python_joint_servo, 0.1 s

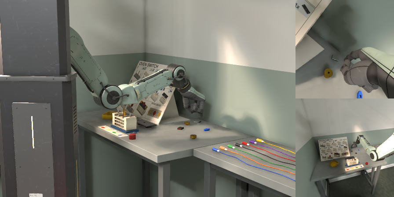R joints 55 29 80 5 -72 -7, 503 -540 44, 0 1 -100, 67 -74 0, 0, tips 41 93 113, 37 132 145, 7 48 77, -13 45 71. Torso joints 622. Base. Camera -1643 -489 545, 98 7 -19, 7 -100 0
arm.servo_j([0.959, 0.506, 1.393, 0.085, -1.259, -0.123])
arm.gripper.move(0.000)
arm.move_thumb(0.041, 0.093, 0.113)
arm.move_index(0.037, 0.132, 0.145)
arm.move_middle(0.007, 0.048, 0.077)
arm.move_ring(-0.013, 0.045, 0.071)
torso.move(0.622)
base.move(0.000, 0.000, 0.000)

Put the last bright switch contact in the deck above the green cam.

arm.servo_j([0.912, 0.511, 1.354, 0.055, -1.221, -0.079])
arm.move_thumb(0.041, 0.093, 0.114)
arm.move_index(0.037, 0.131, 0.146)
